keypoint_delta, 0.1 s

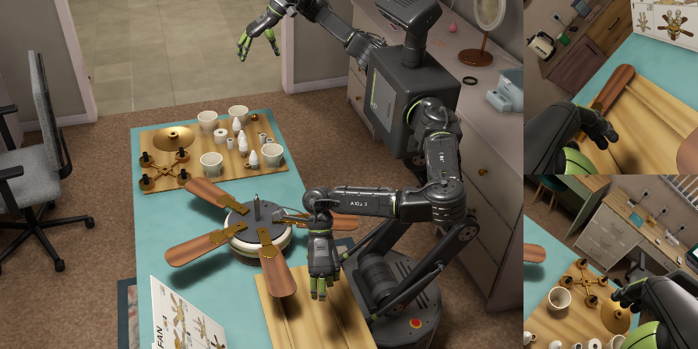R -35 787 1596, 0 100 0, -98 0 -22, 96, tips 15 -12 123, 21 106 124, 4 106 125, -13 107 122, -28 104 102. L 101 1067 868, 5 100 1, 0 -1 100, 50, tips 15 -14 124, 24 -79 125, 6 -79 125, -10 -40 66, -22 -39 60. Base. Camera 1220, -2 63 78, 100 4 0

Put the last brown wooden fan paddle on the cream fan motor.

R500500500500500500500500500 L524518452495499505509499497t500499500m500499500r500500500l500500500 B500500500
